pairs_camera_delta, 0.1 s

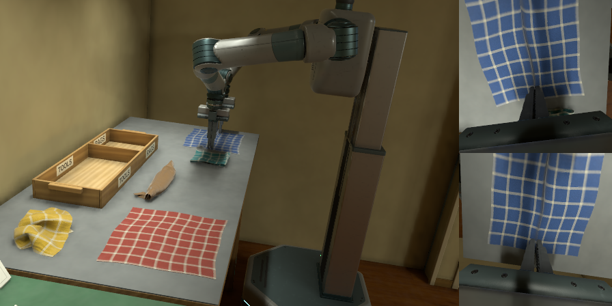R -53 -108 2042, -10 94 34, -99 -13 8, 6. L -81 -34 1829, -11 94 33, 99 14 -8, 2. Base. Camera 604, 10 -94 -34

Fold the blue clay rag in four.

R: position x=-1 y=+2 z=+1 rotation rx=-0.1 ry=+0.0 rz=+0.0 grip=+2 | L: position x=-1 y=+2 z=+1 rotation rx=+0.1 ry=+0.0 rz=+0.1 grip=-2 | base forward=+0 left=+0 turn_left=+0.0
